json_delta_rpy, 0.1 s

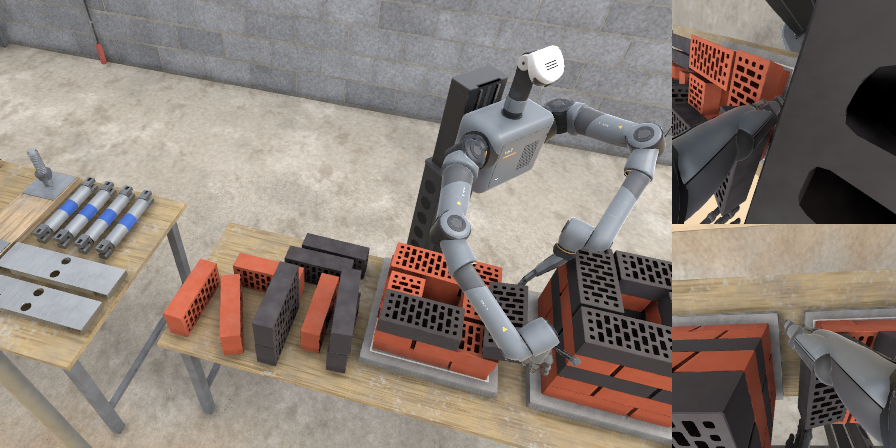R 619 -299 311, -4 94 -35, -6 -35 -93, 29, tips 58 103 74, 33 143 96, 6 153 101, -23 151 88. L 481 -97 253, 66 -9 -75, 72 39 58, 28, tips 58 -103 74, 33 -143 97, 6 -153 102, -22 -144 98. Base. Camera 827 -1210 1455, -57 40 -72, 54 84 5

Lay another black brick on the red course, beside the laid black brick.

{"left": {"grip": 0.30}}
